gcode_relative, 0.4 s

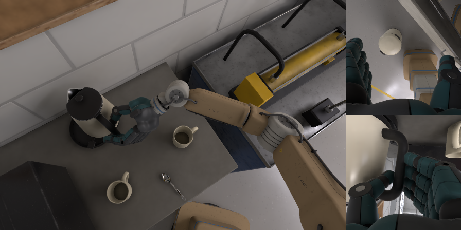R 608 -447 181, 68 54 -50, -65 76 -6, 17, tips 0 -31 181, 43 12 183, 14 12 183, -14 12 183, -43 12 183. L 654 241 126, 0 1 -100, 0 -100 -1, 156, tips 0 97 180, 43 -93 183, 14 -93 183, -14 -93 183, -43 -93 183. Camera 414 -317 932, 2 -31 -95, -97 -22 5

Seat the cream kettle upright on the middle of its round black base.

T1 G91 G1 X28.5 Y24.9 Z-3.9 A0.2 B0.2 C3.8 S2.1
T2 G91 G1 X0.4 Y0.1 Z-0.2
